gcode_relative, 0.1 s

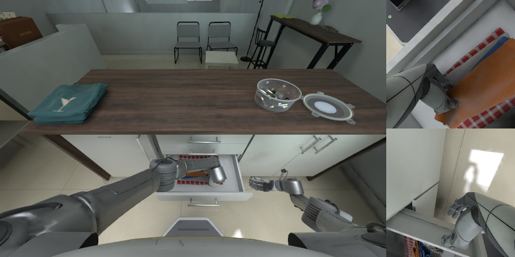R 453 -411 469, 38 91 -17, -7 -16 -99, 52, tips 13 17 134, 25 85 135, 6 85 135, -11 85 131. L 493 -126 478, 78 -6 -62, 62 -5 78, 10, tips 15 -31 136, 26 -56 136, 6 -58 137, -12 -51 131. Base. Head 0 49. Camera 132 -3 1379, 66 0 -75, 0 -100 0

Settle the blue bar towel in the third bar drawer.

T1 G91 G1 X0.0 Y0.0 Z0.0 A0.0 B0.0 C0.0 S52.1
T2 G91 G1 X-0.1 Y0.2 Z2.0 A-0.4 B-0.9 C0.0 S0.0
